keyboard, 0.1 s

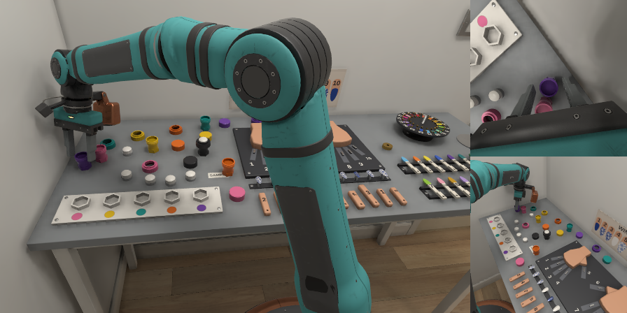R -390 481 646, -7 97 -25, -96 0 29, 54. Camera 527, 3 59 81, 100 -5 0

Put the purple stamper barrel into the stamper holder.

-
